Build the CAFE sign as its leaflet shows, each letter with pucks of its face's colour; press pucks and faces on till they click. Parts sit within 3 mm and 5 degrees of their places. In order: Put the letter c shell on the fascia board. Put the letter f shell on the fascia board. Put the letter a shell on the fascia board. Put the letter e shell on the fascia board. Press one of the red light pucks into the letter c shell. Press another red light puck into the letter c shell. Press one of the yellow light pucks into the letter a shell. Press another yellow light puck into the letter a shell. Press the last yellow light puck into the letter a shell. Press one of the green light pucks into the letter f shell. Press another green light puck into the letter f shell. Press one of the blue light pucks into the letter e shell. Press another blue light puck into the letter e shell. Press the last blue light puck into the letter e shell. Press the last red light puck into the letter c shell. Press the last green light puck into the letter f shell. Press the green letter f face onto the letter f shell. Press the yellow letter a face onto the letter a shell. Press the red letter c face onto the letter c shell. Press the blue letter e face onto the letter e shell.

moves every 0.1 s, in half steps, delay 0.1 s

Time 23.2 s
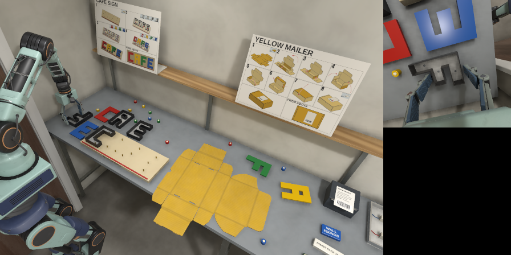C542 R336735530500600500449500414094e358601473

hold
hold
hold
hold
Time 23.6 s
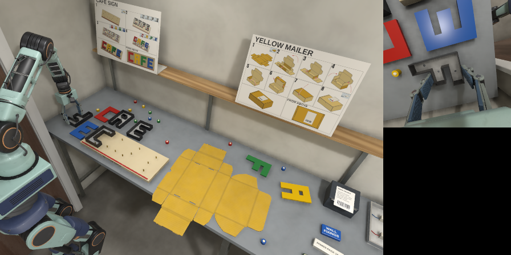C542 R336734530500600500449500414081e358601473

hold
hold
R501484498
R506466496500502500500
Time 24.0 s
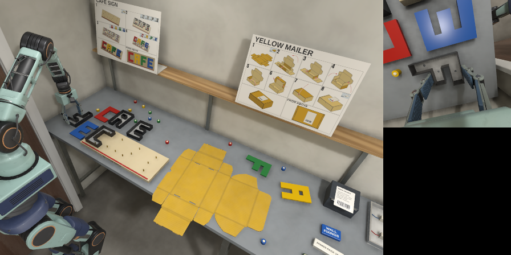C542 R336734530500600500449500414081e358601473

R521442488500516500500
R539434475498532499500
R564446461500548500500
R584470448499560502500
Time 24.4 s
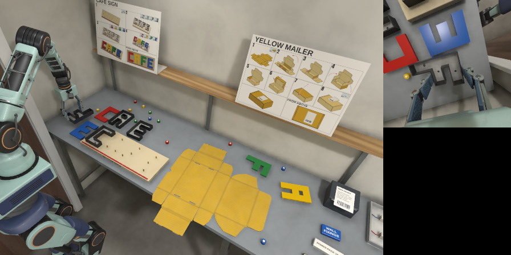C542 R340724527500600501439501421081e359592467

R590484445497568501500
R587490447498570499500
R578492452498568499500
R575492453498568499500
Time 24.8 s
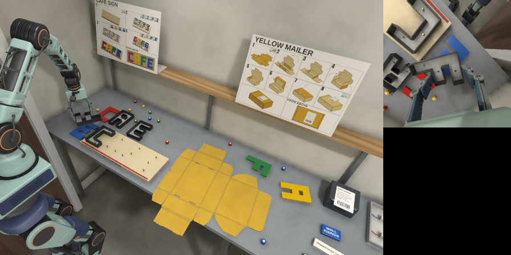C542 R359719516499600501409500459081e365583458

R571494457498568499500
R571494457499570497500
R568494458499570497500
R568492458498568499500
